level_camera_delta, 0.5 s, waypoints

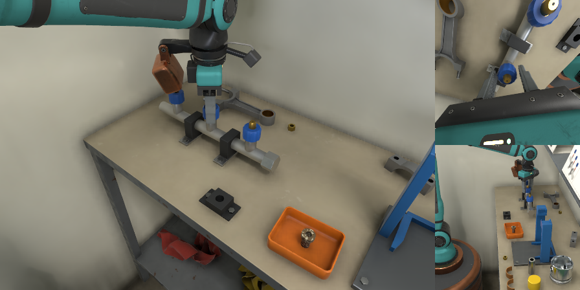R -16 378 544, 0 100 1, 0 1 -100, 47. Camera 478, 0 66 75, 100 1 0

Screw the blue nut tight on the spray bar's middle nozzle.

R500500500500500500454
